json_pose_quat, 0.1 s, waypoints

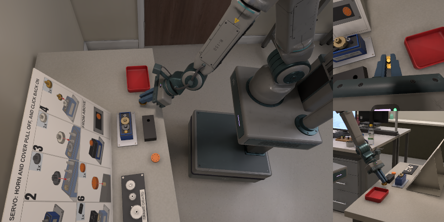R 564 117 46, 72 -1 -70, -1 -100 0, 9. Camera 512 528 688, -5 -50 -87, -99 -5 9
{"arm": {"position": [0.564, 0.117, 0.046], "rotation": [0.003, 0.921, -0.006, 0.389], "gripper": 0.009}}

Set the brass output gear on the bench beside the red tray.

{"arm": {"position": [0.562, 0.114, 0.029], "rotation": [0.003, 0.921, -0.006, 0.391], "gripper": 0.000}}
